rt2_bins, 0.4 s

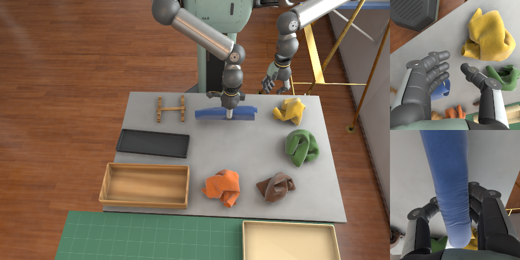R 529 56 859, -3 0 -100, -100 2 3, 18, tips 0 -22 145, 23 14 146, 0 14 147, -23 13 147. L 446 248 924, 0 0 -100, 55 83 0, 21, tips 0 20 145, 23 -18 147, 0 -18 146, -23 -18 147. Base. Camera 1269 -16 1870, -54 -6 -84, -5 100 -4

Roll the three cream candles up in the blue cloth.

0 143 101 133 128 126 126 224 128 128 128 128 128 128 128 128 128 128 128 127 128 128 128 128 128 128 213 128 128 128 128 128 128 128 128 128 128 128 128 128 128 128
